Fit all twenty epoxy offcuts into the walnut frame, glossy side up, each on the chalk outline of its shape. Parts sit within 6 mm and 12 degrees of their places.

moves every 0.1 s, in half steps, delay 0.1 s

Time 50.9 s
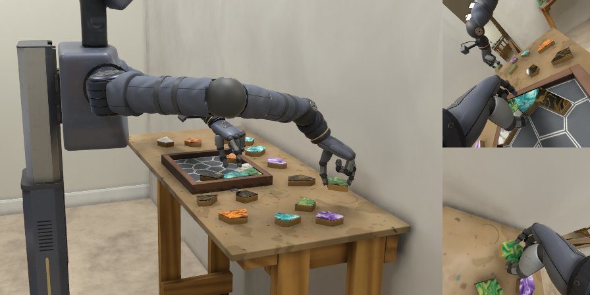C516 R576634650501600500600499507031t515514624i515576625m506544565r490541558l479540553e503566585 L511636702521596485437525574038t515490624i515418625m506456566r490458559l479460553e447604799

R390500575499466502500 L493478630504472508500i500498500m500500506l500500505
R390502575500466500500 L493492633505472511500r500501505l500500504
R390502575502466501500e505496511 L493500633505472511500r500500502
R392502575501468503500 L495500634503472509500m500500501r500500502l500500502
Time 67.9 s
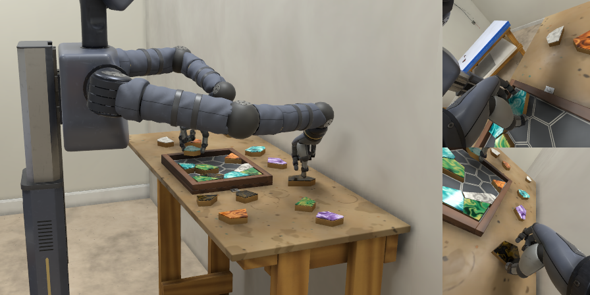C516 R562644695500600500477500597034t515513624i514581625m506544574r490540566l479539559e514587619 L479640737499600500598500478031t515485624i515423625m506456564r490457557l478459552e465574792

R499520502 L499518502
R500520500 L499522502
R500518500 L500522500
R500514500 L500520500
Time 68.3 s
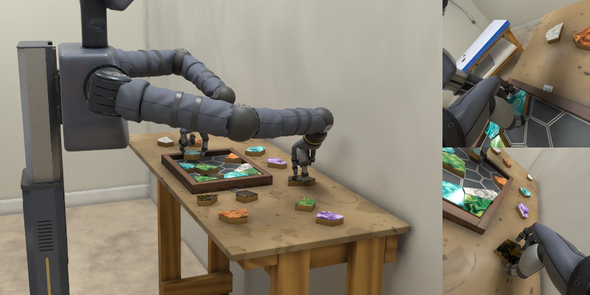C516 R562648695500600500477500597039t515510624i514584625m506544574r490540566l479539559e513589620 L479644737499600500598501478031t515485624i515423625m506456564r490457557l478459552e465577792

R500510500 L500516500
L500508500
L500504500
R497500501
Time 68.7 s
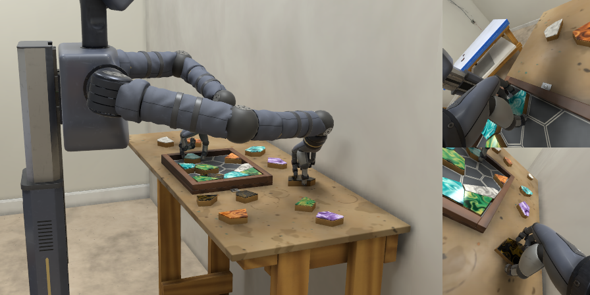C516 R562649695500600500477500597039t515510624i514584625m506544574r490540566l479539559e513590620 L479647737499600500598501478031t515485624i515423625m506456564r490457557l478459552e465578792

hold
hold
Rt500505500i500496500 Lt499495500i501506500
Rt500506500i500495500 Lt500498500i501502500
Lt500501500i500499500
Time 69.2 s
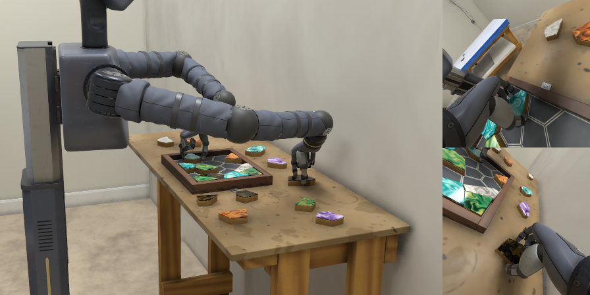C516 R562649695500600500477500597036t515512624i514583625m506544574r490540566l479539559e513590620 L479647737499600500598500478031t515485624i515423625m506456564r490457557l478459552e465578792

Rt500504500i500495500 Lt500502500i499498500
Ri501495500 Lt500503500i499497500
Rt501500500i501498500 Lt500504500i500496500
Rt501505499i501495499m500500498r500500498l500500499 Lt500505500i500494500m500501504r500500503l500500502
Rt501507499i501494499m500500497r500500497l500500497 Lm500501507r500502506l501502505
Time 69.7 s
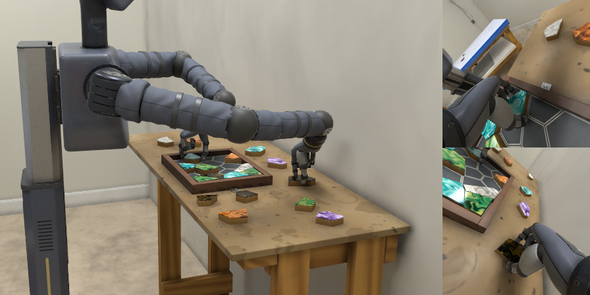C516 R562649695500600500477500597032t515514625i515579625m506544574r490540566l479539559e513590620 L479647737499600500598500478037t515489624i514419625m506456564r490457557l478459552e465578792

Rt500508499i500493499m500500497l501500497 Li500497500m500501507l500501504
R500500500i500493500m500500497r500500497 Lm500500506r499500503
Rm500500497r500500497l501501498 L500498500r500500502l500500502
Rm500500497l500500498 L500492500r500501503
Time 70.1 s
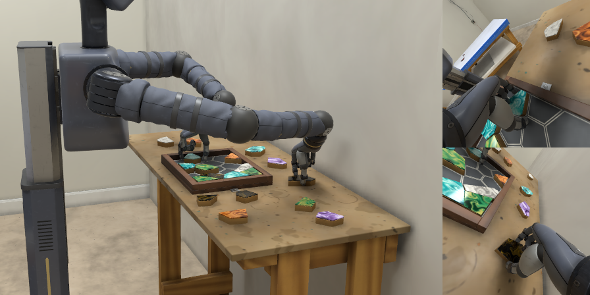C516 R562649695500600500477500597030t515515624i515578625m506544571r490540563l479539557e513590620 L479647737499600500598501478041t515492624i514415625m506457572r490459563l478460556e465578792

Rm500500497r500500497l500500498 L500482500m500500501
Rm500500497l500500498 L498466499l500500501
L499454502r500500501l500500501
R500494500i501493499m500501498r500501498l500501499 L493456514500496500500
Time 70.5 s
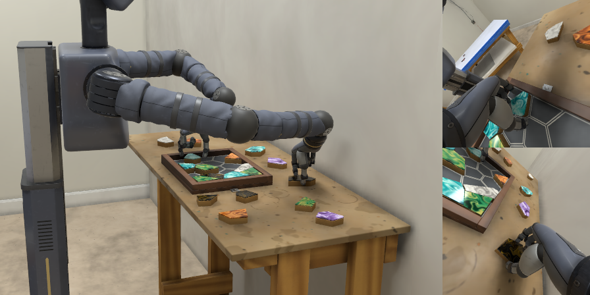C516 R562649695500600500477500597030t515515624i515578626m506544566r490540559l479540554e513590620 L479641737500600500598500478042t515492624i514415625m506457574r490460566l478460558e464575793

R495486504500498500500e500498500 L483466532500492500500e470474531
R482460517498490499500e505472503 L469480564500486500500l501501501e443480553
R463436531494482498500m500500499r500501499l500501499 L455494593500478500500
R437424554492470494500 L443500611500474500500
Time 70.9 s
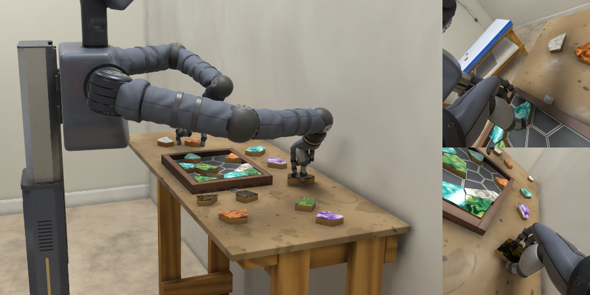C516 R561646696500600500474500597031t515515624i515578625m506545565r490541558l478540553e514588620 L476635744500600500599500484042t515492624i514415625m506457574r490460566l478460559e458572799

R416432572490458493500 L439502620500472500500
R405456581490452493500e505470561 L440504623502470501500e365498559
R404482583490450493500e500478572 L439510620502470501500e367498544
R401496583491448492500e496488579 L441516617502472501500e375504532
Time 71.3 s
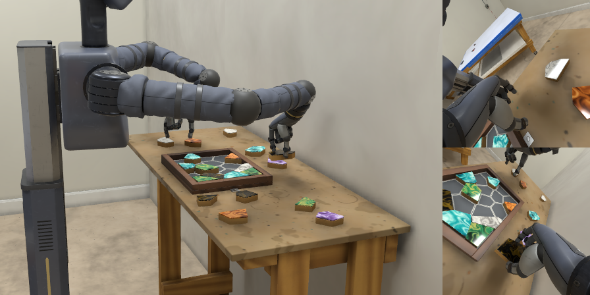C516 R545632710506600494449508586031t515515624i515578625m506545564r490542557l478541552e515579628 L463636769500600499600500504042t515492624i514415625m506457574r490460566l479461560e431572815

R401498583492448490500e489490582 L446522610502474501500e389510519
R400504582494450491500e484494588 L456524591500480500500e418508511
R400508582494450491500e477498595 L466524569502484501500
R405514578495450489500e471498591 L481518540503490499500
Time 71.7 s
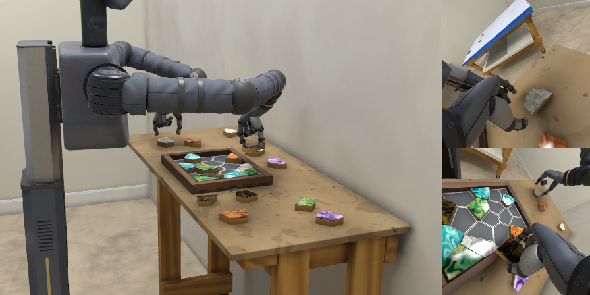C516 R524632728515599492421517560031t515515624i515578625m506545564r490542557l478541552e513577646 L452640792500600499597500523042t515492624i514415625m506457574r490460566l479461560e407573819

R413518572498454489500e467502589 L491512518
R428518560498462492500e467502572 L498506506
R444518544499472494500
R466514526501482496500
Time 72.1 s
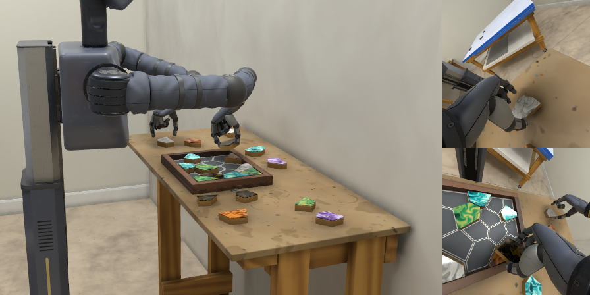C516 R504636745525597496407525527031t515515624i515578625m506545564r490542557l478541552e505578667 L449643798500600500596500527042t515492624i514415625m506457574r490460566l479461560e402575819

R485508512
R496504502
R500500500500500500500t501508499
R500500500
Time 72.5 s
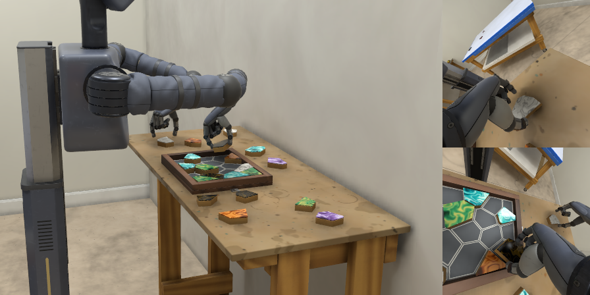C516 R501638748527596498406527522031t515515624i515578625m506545564r490542557l478541552e504578669 L449643798500600500596500527042t515492624i514415625m506457574r490460566l479461560e403575819

hold
L498502499t500496500i500504500
R497506498 L498512499t500495500i500505500e504494501
R495516497 L500522500i500505500
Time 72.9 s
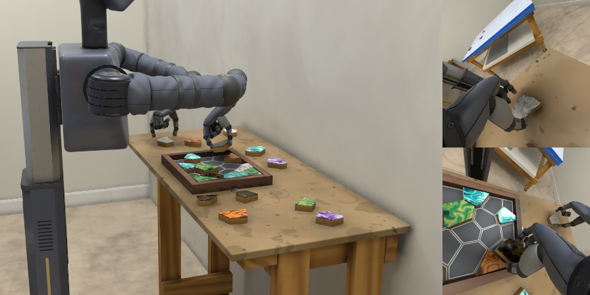C516 R501638748527596498406527522031t515516624i515578625m506545564r490542557l478541552e504578670 L449643798500600500596500527041t515492624i514415625m506457574r490460566l479461560e403575819

R498526499 L500524500t500496500i500505500
R504530501 L500524500t500496500i500505500
R504522501502500501500 L500516500i500505500
R503514499 Lt500501500i500501500
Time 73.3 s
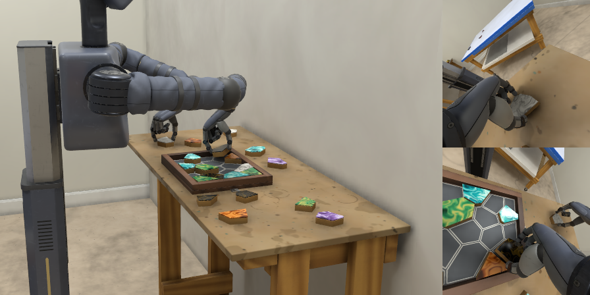C516 R501643748527596498406527522031t515516624i515578625m506545564r490542557l478541552e504581670 L449648798500600500596500527032t515486624i514422625m506457574r490460566l479461560e404575819

L501502498t500496500i501505500m500500499r500500499l500500499
R501500498 L501500498t500493499i501507499m500500497r500500497l500500497
Ll501500497
Lt501492499i501508499m500500497r500500497
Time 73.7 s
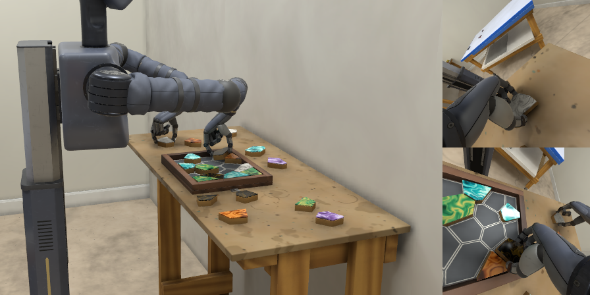C516 R501645747526596499406526522031t515516624i515578625m506545564r490542557l478541552e504582669 L449649798500600500596500527031t515486624i515423625m506457573r490460565l479461558e404575819

Rt501505500i500494500 L501496498500498500500m500500497r500500497l501499498
Rt500502500i500498500 L504480493500492500500m500500497r500500497l500500498
Rt500499500i500501500 L511458483500484500500m500500497r500500497l500500498
R500492500t500498500i501502500 L530436462502462497500m500500497r500500497l500500498
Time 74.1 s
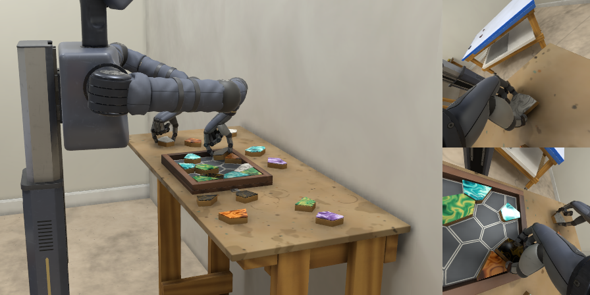C516 R502645748526596499406526522031t516515624i515578626m506545564r490542557l478541552e504582669 L450648798500600500595500530030t515485624i515424625m506457569r490460561l479460555e404575819

R501480498t500497500i500503500 L548426438502440494500
R501462496t500496500i500503500m500500501 L563440417502420494500m500499498r500499498l500499499
R506450487499502502500m500499505r500498503l500499503 L570462402504408493500
R519452467i500502500m500499507r500497504 L572480396506402494500e518492498
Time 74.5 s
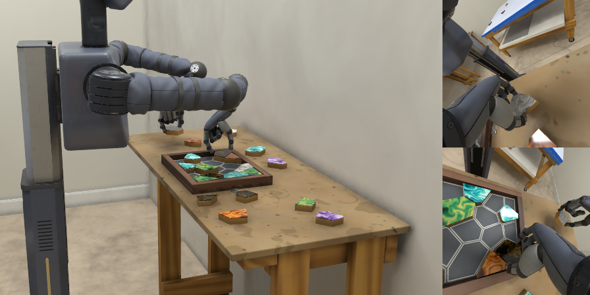C516 R502639747526596499406526523036t515512624i515582626m506545565r490542557l478541552e505579668 L461633783503600503570495571031t515485624i515424625m506456566r491460559l479460553e407572819

R534462441499504504500m500499507r500499506 L565494395506400494500m500500499r499499499l500499499e517490497
R549480415500506507500m500500505l500500502e537492416 L558500395506402494500
R559492400502506508500r500501503e536500406 L552500397508408496500
R558498402502506508500m500500502r500500502l500500502e528504408 L542498405507416497500
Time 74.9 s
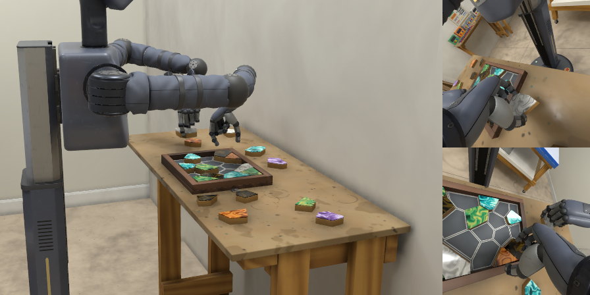C516 R508632736523597498406523525038t515511624i515583626m506543572r490540563l478540555e510576657 L473632764502599510514489598031t515485624i515424625m506456565r490459558l478459552e411571819

R550502411500506507500r500500502e519506417 L532500413506426499500e541492496
R547502418498506506500l500500502e514504425 L526502418504430498500e555492489
R546502420498506506500l501499503e510504435 L522502421506432499500
R547498423501506506500e506502437 L518498423504434501500
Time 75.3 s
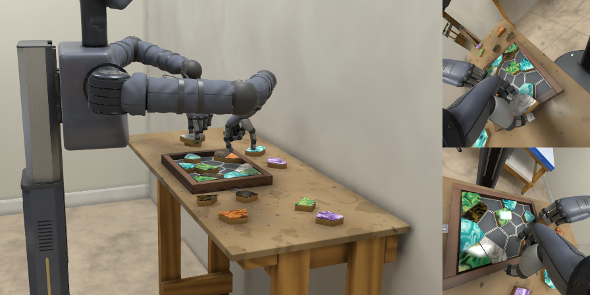C516 R519633716518598498406518529038t515510624i515583626m506543574r490540565l478540557e515577639 L480632746495599515459484590031t515485624i515424625m506456565r490459557l478459552e421568817

R545500422501504506500e502504439 L516500422503436502500e590494469
R546500420501504506500e499502437 L514502418503434502500e605502457
R548502417500506507500e497504440 L509506415504430505500
R552500415500506507500e494502443 L508506412504426505500
